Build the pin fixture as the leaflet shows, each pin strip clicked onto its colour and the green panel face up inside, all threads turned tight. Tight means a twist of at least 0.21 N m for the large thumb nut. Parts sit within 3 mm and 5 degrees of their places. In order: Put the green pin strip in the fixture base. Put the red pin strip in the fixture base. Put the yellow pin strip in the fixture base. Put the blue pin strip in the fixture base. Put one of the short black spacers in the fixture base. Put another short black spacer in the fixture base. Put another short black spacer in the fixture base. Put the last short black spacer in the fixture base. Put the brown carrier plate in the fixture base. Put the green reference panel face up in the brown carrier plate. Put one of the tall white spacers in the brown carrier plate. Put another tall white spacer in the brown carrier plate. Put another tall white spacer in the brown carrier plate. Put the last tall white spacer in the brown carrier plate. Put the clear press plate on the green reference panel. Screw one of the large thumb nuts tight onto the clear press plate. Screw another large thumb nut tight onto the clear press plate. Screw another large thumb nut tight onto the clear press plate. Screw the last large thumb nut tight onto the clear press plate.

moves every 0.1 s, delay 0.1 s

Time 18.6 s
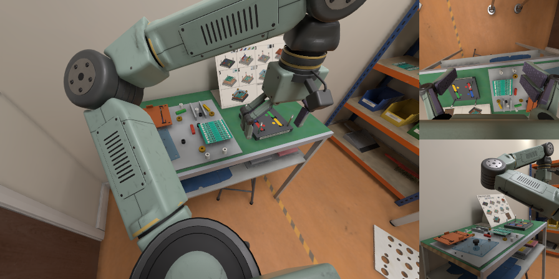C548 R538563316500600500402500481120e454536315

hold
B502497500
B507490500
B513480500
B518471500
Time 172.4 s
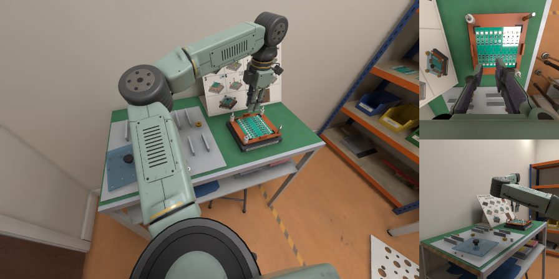C548 R537588371500600501524501403026e461547325

R451500456499512500500
R452500457499512500500
R452501457498512501500e452495459
R453501457498512501500e455494455
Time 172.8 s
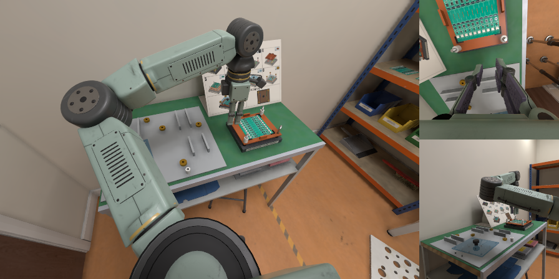C548 R517589353500600501507501400026e440549311

R453505457499512500500e456503453
R452511457499512500500e457504446
R453521458499512500500e461510444
R454530457499512501500e463519442
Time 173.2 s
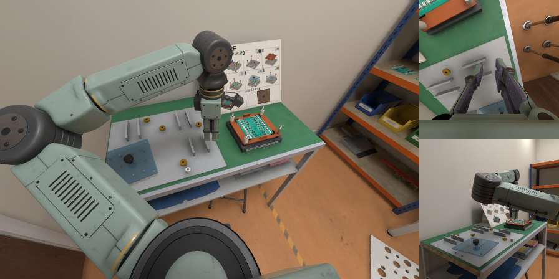C548 R498593336500600501490501400026e422550289

R458536462499511500500e470517442
R465537468499509500500e477514446
R476528478499506500500e487513464
R486518486499504500500
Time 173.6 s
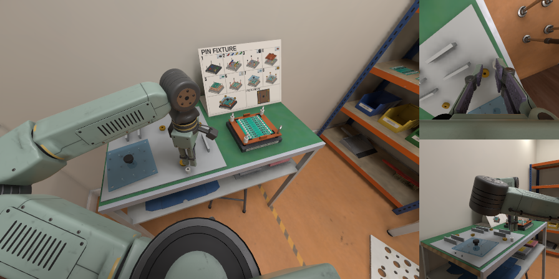C548 R484606323501600501478501403026e412557268

R493508494
hold
hold
hold
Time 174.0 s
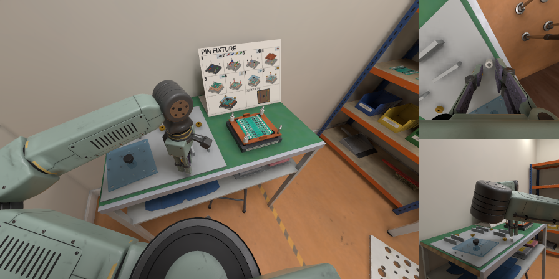C548 R482608321501600500476500403026e411559266

R500504500
R500508500
R500514500
R500517500
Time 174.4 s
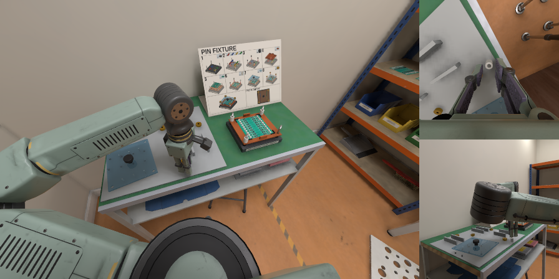C548 R482611321500600500476500403026e411560266

R500516500
R500511500
hold
hold
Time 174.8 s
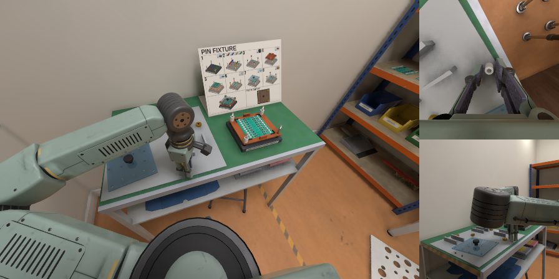C548 R482616321500600500476500403026e410563266

R500500500
hold
R500500500500500500474
hold
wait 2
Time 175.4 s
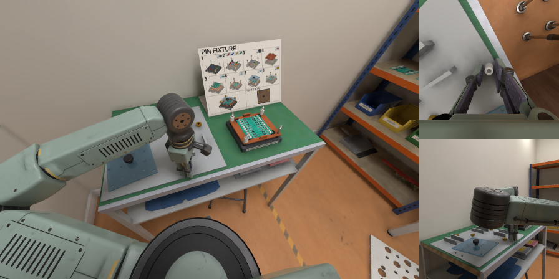C548 R482616321500600500476500403017e410563266

hold
hold
hold
hold
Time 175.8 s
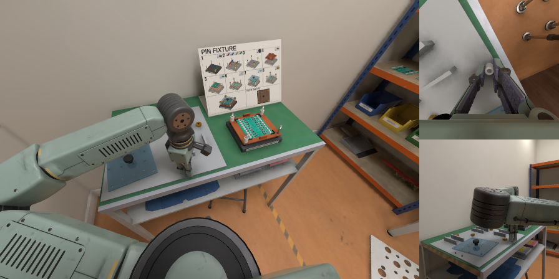C548 R482616321500600500476500403014e410563266

R500499500
R501494500
R502487501
R506474504
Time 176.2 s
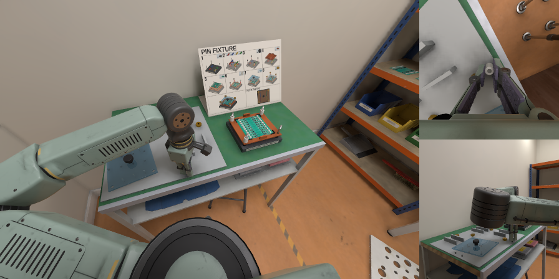C548 R482615321501600500476500403014e411561266

R513464507
R525457511
R535455515
R544463520
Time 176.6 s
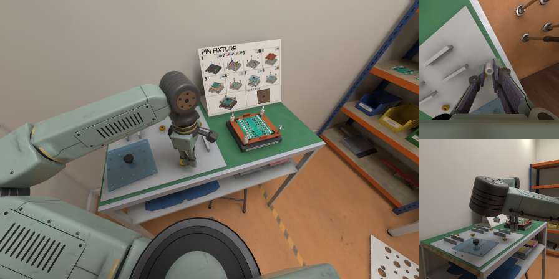C548 R489600325500600500476500403014e416550277

R551473523
R554485524
R555494525
R554499525e541495549
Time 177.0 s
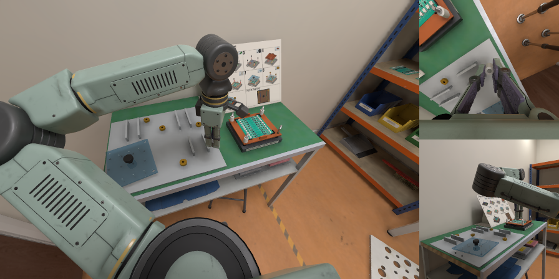C548 R510590334500600500476500403014e432540297

R554501525e543505550
R555501525e546506546
R554502524e548499537
R555501525
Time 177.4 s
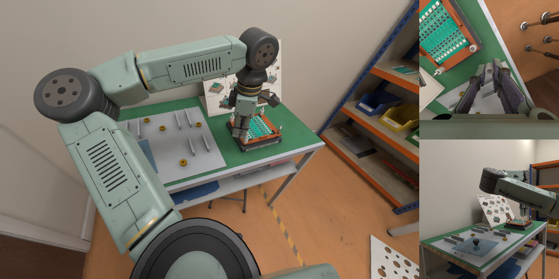C548 R532590344500600499476499403014e451541316

R554501525
R553501525
R553501525
R548502523501500500500
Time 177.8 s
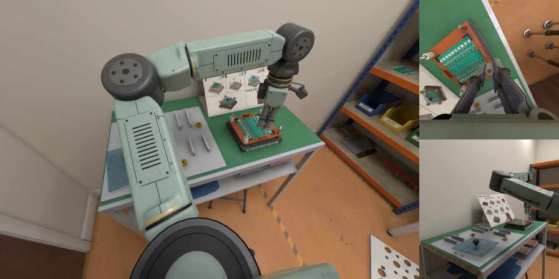C548 R554590354500600499476499403014e472540326

R540503519
R529506514
R520510510
R509511506
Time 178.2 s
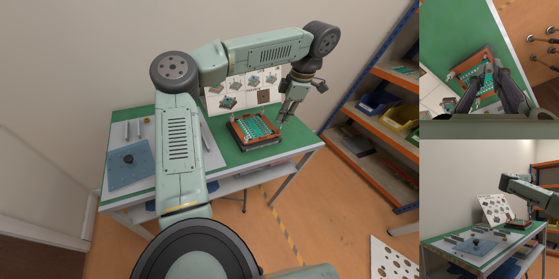C548 R570591361500600500476500403014e486542330

R503510503
hold
hold
hold
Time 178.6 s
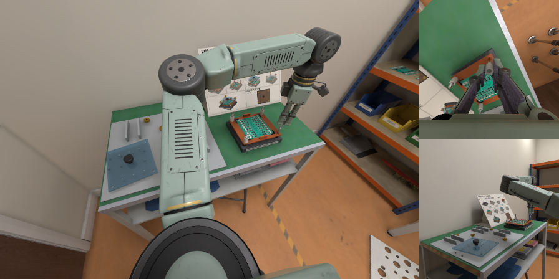C548 R571594362500600500476500403014e487543331

R500502500500500500507
R500504500
R500506500
R499507500
R499510500
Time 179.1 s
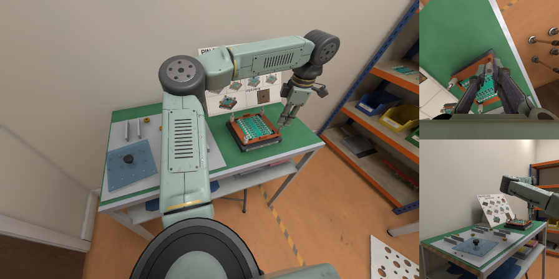C548 R571596362500600500476500403014e486544331

R500513500
R500515500
R500514500
R500509500
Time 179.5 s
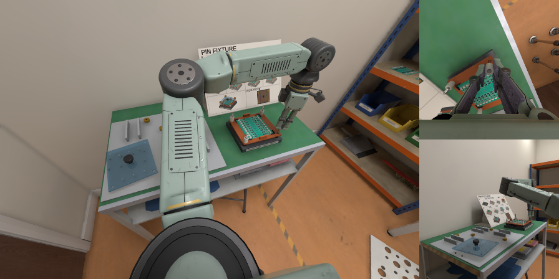C548 R571601362500600500476500403015e486547332

hold
hold
hold
R500505500
R500509500
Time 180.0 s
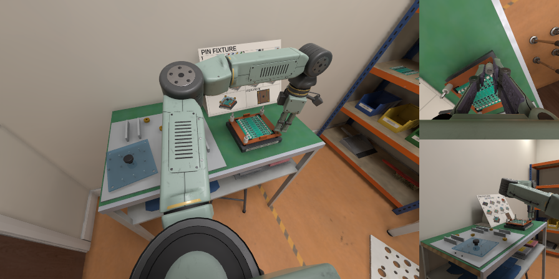C548 R571603362500600500476500403015e486547332

R500512500
R500512500
R500508500
R500503500
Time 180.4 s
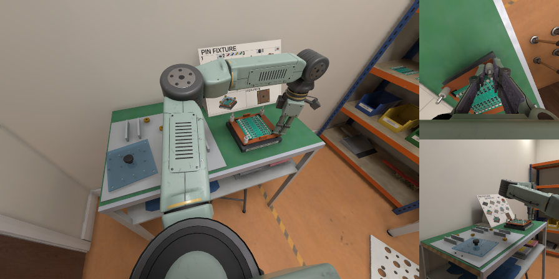C548 R571607362500600500476500403015e485549333

hold
hold
R500502500500500500531
R500499500
R500488500
